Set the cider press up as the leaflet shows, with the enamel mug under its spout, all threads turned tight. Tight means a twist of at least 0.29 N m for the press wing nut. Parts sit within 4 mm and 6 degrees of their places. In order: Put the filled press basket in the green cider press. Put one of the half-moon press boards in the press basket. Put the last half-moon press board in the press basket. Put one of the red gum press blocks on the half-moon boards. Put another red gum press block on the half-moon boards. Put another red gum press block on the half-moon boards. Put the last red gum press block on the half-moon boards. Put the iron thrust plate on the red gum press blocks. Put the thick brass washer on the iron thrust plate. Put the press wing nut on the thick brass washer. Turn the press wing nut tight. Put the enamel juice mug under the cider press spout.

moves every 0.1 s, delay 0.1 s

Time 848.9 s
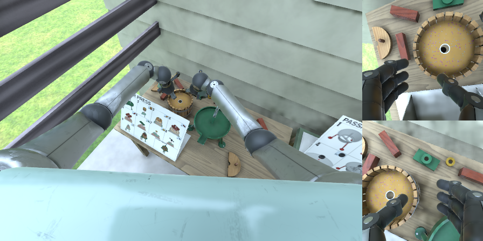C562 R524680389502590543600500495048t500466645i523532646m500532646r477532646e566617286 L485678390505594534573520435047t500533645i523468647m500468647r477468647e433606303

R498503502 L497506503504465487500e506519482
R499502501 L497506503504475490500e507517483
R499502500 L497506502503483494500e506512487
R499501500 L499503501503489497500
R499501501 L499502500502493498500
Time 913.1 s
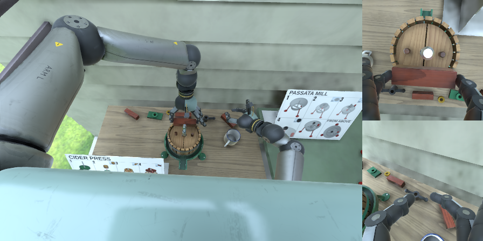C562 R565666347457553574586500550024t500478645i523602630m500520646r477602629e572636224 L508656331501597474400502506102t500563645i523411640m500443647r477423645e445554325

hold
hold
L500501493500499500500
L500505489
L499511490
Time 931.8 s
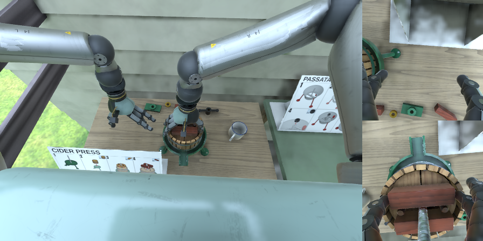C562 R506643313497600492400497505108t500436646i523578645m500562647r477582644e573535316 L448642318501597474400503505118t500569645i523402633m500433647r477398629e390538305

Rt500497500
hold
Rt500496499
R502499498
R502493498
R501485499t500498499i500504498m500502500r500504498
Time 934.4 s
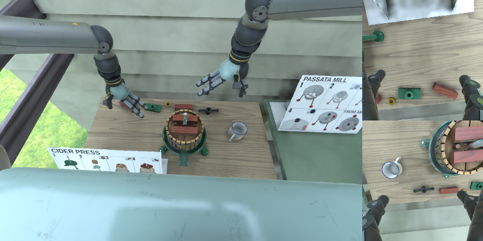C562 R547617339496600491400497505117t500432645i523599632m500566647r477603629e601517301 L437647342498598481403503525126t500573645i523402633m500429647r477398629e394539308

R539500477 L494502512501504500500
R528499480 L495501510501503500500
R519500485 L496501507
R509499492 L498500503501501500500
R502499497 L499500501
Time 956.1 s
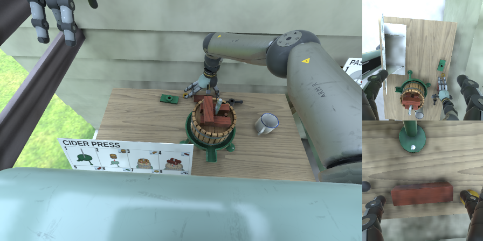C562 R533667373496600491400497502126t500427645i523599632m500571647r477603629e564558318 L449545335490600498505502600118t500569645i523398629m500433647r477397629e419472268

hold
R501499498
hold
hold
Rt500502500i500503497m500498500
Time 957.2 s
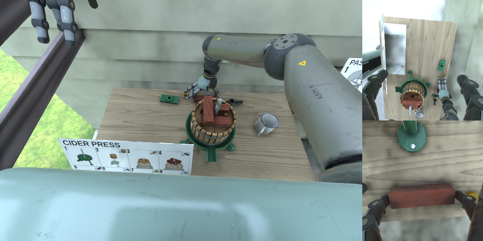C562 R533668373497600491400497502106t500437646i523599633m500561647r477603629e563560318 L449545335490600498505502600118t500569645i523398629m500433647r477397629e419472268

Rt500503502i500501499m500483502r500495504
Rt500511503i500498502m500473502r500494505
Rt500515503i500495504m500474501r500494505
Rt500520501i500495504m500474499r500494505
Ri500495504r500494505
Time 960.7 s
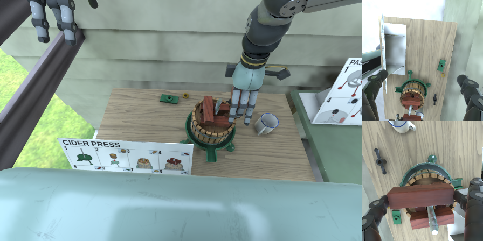C562 R547602319509600496489497401102t500437645i523584643m500557647r477581644e603500290 L449545335490600498505502600118t500569645i523398629m500433647r477397629e419472269

R491499493500496501500
R498499498500499501500
hold
hold
R494502498
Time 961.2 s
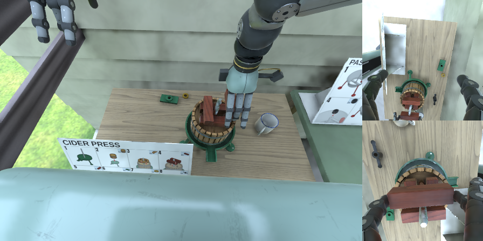C562 R544602317509600496494497400102t500437645i523584643m500557647r477581644e600499291 L449545335490600498505502600118t500569645i523398629m500433647r477397629e419472269

R489505498
R491511499
R495516500
R498517500
R500515499
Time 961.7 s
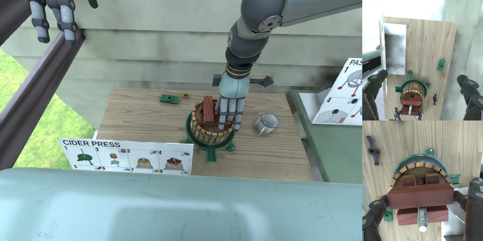C562 R540608317509600496494496400102t500437645i523584643m500557647r477581644e597501295 L449545335490600498505502600118t500569645i523398629m500433647r477397629e419472269

R500511498
R500508498
hold
hold
hold
Rt500514502i500503498m500480501
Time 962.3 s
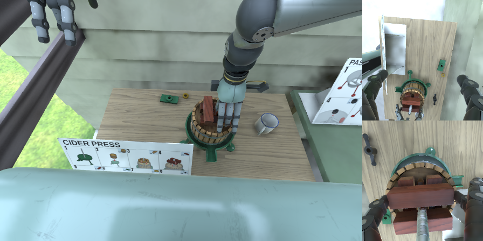C562 R540612317509600496494496400102t500437645i523584643m500557647r477581644e596505298 L449545335490600498505502600118t500569645i523398629m500433647r477397629e419472269

R500500499t500505501i500501499m500493501
Rt500499500i500501500m500501500
R501498499
R501492499t500499500i500502499
R500486498t500499500m500500501e501491493
R500483498t500497500i500503498m500504500r500504498e501489492
R500484499t500495500i500504497m500506500r500505497e501492494
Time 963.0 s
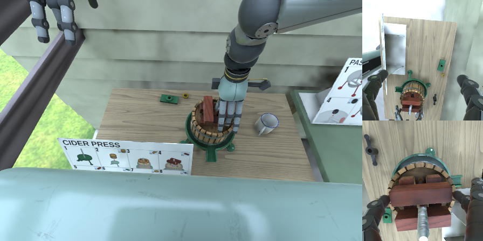C562 R540609317508600496494496400107t500435645i523585643m500559647r477581644e596503296 L449545335490600498505502600118t500569645i523398629m500433647r477397629e419472268

R500491499i500510493m500507499r500512493e501496497
R500497499t500498500i500508494m500505500r500512492
Ri500513490r500513490
Rt500502500i500509493m500501500r500508493
Rt500501500r500509493 L500501499t500498500
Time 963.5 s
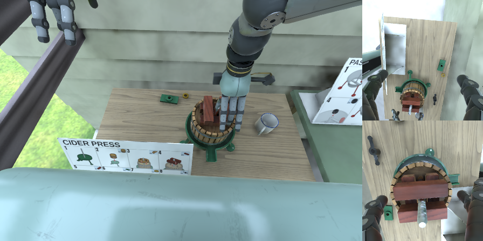C562 R540605317509600496494496400119t500430645i523590639m500567647r477594636e597500294 L449545336490600498505502600118t500569645i523398629m500433647r477397629e419472269

R502499500 L501508502t500495500m500504500
R503499501i500505496r500507494 L502518506500501499500t500491500m500507500
R505498502r500504496 L502531511t500490500m500510500
R506498503 L503541515500501499500t500491500m500510500
R508498504i500504497r500501499 L504547518501502499500t500493500m500510500
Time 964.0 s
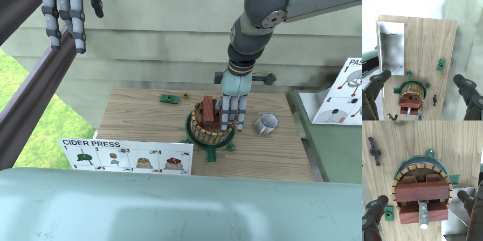C562 R542605318509600496494496400118t500431645i523596635m500567647r477602630e598500294 L450553339491600498506502600103t500561645i523398629m500440647r477397629e416475274

R510497504i500504497 L504549519501502499500t500495500m500510500e489526535
R511497504i500504497 L504549518501502499500t500494499m500510499e491528535
R512497505i500504496 L504551518501502498500t500493499m500509499e496528533
R513497506i500503497 L505550518501502498500t500492500m500504500e496532533
R514496507 L504549518501502499500t500492500m500503500e498535533
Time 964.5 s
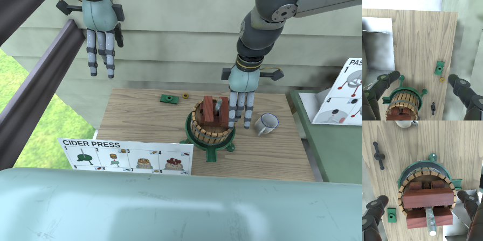C562 R547604321508600496494496400118t500431645i523600631m500567647r477603629e601501291 L452581349493600499509502600079t500552645i523398629m500455646r477397629e412488291

R515496507 L504549518501502499500t500500501i500500501m500507500r500501501e499538532
R516496507 L504550519501502498500t500503500i500499500m500501500r500501500e501539530
R515496507 L504549519501502498500t500500499r500501500e502540527
R515496507 L504549518501502499500t500495499r500499499e505540525
R514496506 L504550518501502499500t500499500m500499500e507543524
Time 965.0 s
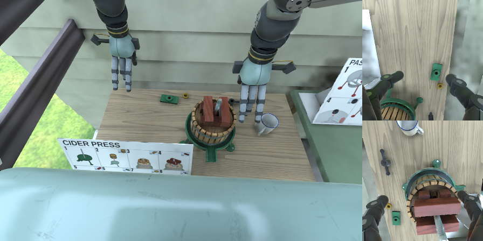C562 R555602325508600496494496400118t500431645i523602629m500567647r477603629e606501288 L455608360496600499513501599072t500549645i523398629m500459647r477399630e411508308

R512497505 L504550518501502499500t500494500i500502502m500509499r500500501e509543522
R510497504 L504550518501502499500t500497500i500500499m500499500r500500501e510544519
R509497503 L504549519501502498500m500498500e513541516
R507497503 L504547517
R506498502 L504541515501501499500i500498498r500499499
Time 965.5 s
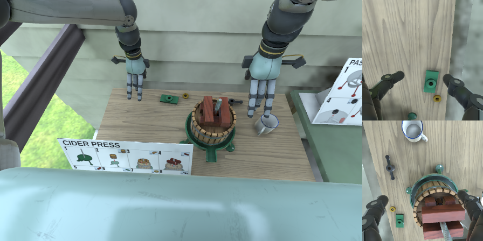C562 R562601328508600496494496400118t500431645i523602629m500567647r477603629e609501285 L457636371498600499516501599066t500544645i523399631m500460646r477398630e416531318

R505498501 L502531512i500498498e514531508
R504498501 L501521508501501499500e508525504
Re499501500 L500511503e506513502
Li500498498e504505501
hold
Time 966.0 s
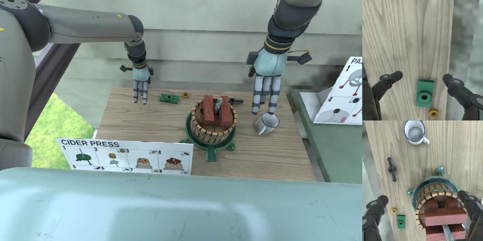C562 R564599329508600496494496400118t500431645i523602629m500567647r477603629e609500284 L459651377499600500518501598067t500544645i523402633m500459646r477399630e422543322

Li500495496
hold
Li500494494
R499499499 Li500497497
L499498499i500497497
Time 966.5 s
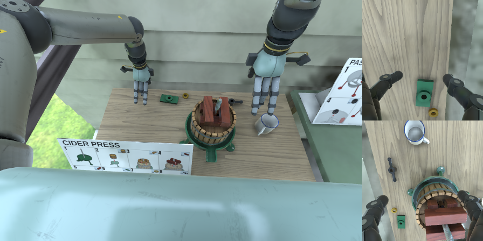C562 R564600330508600496494496400118t500431645i523602629m500567647r477603629e609501285 L459652377500600500518500598068t500544645i523400631m500459646r477399630e422544322

R499499499
hold
hold
B500499500
L500499499 B500491500
B500476500
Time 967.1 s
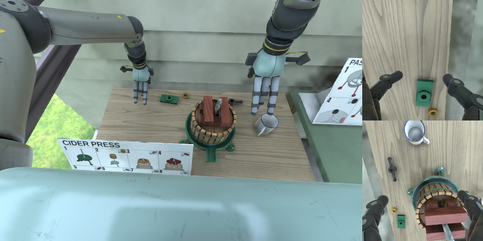C562 R564600330509600496494496400118t500431645i523602629m500567647r477603629e609501285 L459652377500600500518500598068t500544645i523400631m500459646r477399630e421544322

B500461501
B500452500
B499450500
B499458500
L495500499500500500500 B500472500
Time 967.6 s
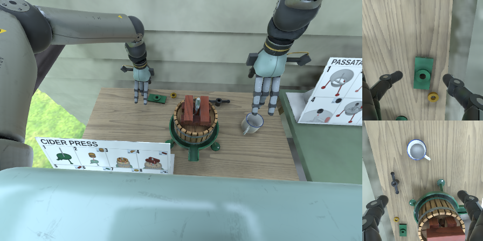C562 R564600330508600496494496400118t500431645i523602629m500567647r477603629e608501285 L459651377499600500518500598068t500544645i523400631m500459646r477399630e421544322

R493498499 B500490500
hold
hold
hold
hold
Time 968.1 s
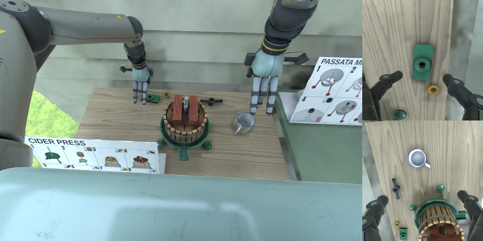C562 R563600330509600496494496400118t500431645i523602629m500567647r477603629e610501285 L458652377500600500518500598068t500544645i523400631m500459646r477399630e422544322

hold
hold
hold
hold
hold
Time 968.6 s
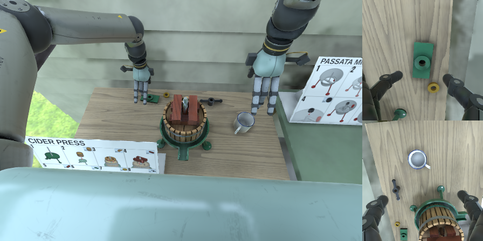C562 R564600330508600496494496400118t500431645i523602629m500567647r477603629e609501285 L459652377499600500518500598068t500544645i523400631m500459646r477399630e422544322

L500504499
L501511499
L500517499500501500500
L500519500500501499500
L500516500
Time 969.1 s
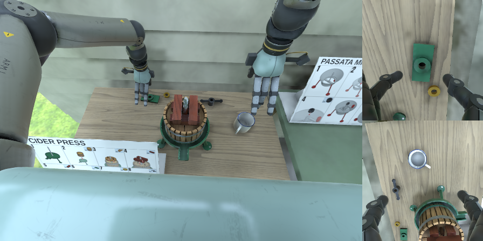C562 R564600330508600496494496400118t500431645i523602629m500567647r477603629e609501285 L459656377499600500519500598068t500544645i523400631m500459646r477399630e423547322

L499512499
L500506498
hold
L500499499
hold
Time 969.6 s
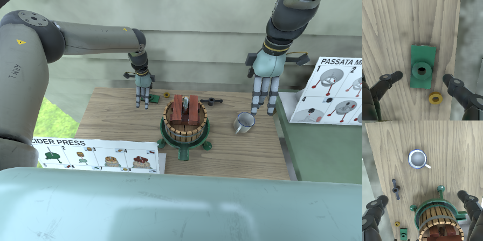C562 R564600330508600496494496400118t500431645i523602629m500567647r477603629e609501285 L459662377500600500519500598068t500544645i523400631m500459646r477399630e424551322

L500500499
L500506498500501500500
L501512497
L501515497
L501514499
L501513499
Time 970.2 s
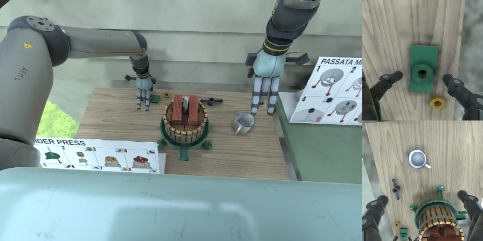C562 R564600330508600496494496400118t500431645i523602629m500567647r477603629e609501285 L459666377500600500520500598068t500544645i523400631m500459646r477399630e425554323

L500510498
L499505498
hold
L500499499
hold
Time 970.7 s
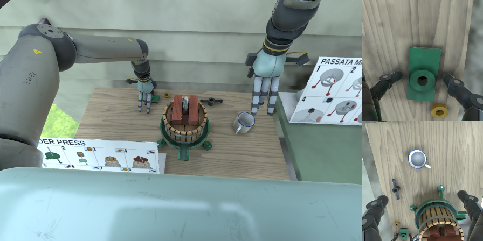C562 R564600330508600496494496400118t500431645i523602629m500567647r477603629e609501285 L460671377500600500520500598068t500544645i523400631m500458646r477399630e427557323

hold
hold
hold
L501500499
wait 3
Lt500497500i500498498m500504500r500499499
Lt500493500m500507500
Lt500490500m500510500
Lt500488500m500512500
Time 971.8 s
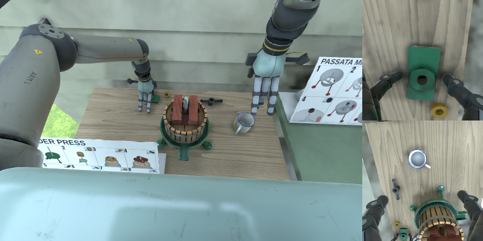C562 R564600330508600496494496400118t500431645i523602629m500567647r477603629e609501285 L460671377500600500520500598064t500542645i523400632m500460646r477399631e427557323

Lt500488500m500512500
Lt500488500m500511500
Lt500497499m500506499
Lt500490497i500500499m500519494r500501500
Lt500481494i500503502m500531488r500504503
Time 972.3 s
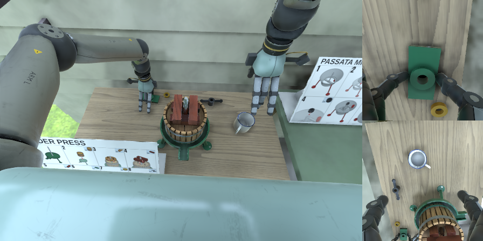C562 R564600330508600496494496400118t500431645i523602629m500567647r477603629e609501285 L460671377500600500520500598044t500532645i523400632m500470647r477399631e427557323

Lt500478493i500505504m500534486r500506505
Lt500476492i500505504m500535486r500505504
Li500503502r500504503
Li500502501
Li500502501r500503502
